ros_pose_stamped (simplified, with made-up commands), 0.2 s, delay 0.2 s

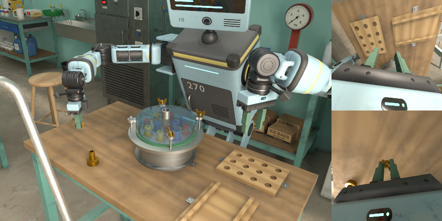R 559 -357 911, 0 1 -100, -79 -62 0, 17. L 419 347 1088, 1 -1 -100, 91 -42 1, 46. Base. Camera 1208 618 1522, -71 -55 -43, -62 79 1
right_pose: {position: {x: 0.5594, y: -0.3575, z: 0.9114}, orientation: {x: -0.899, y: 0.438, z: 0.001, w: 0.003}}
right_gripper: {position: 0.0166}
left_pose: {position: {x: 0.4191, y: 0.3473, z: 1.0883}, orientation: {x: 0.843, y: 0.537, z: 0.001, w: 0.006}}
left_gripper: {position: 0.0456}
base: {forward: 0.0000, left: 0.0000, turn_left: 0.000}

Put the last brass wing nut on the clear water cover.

right_pose: {position: {x: 0.5524, y: -0.3117, z: 0.9657}, orientation: {x: -0.954, y: 0.301, z: 0.000, w: 0.004}}
right_gripper: {position: 0.0076}
left_pose: {position: {x: 0.3831, y: 0.2543, z: 1.0834}, orientation: {x: 0.749, y: 0.662, z: -0.003, w: 0.007}}
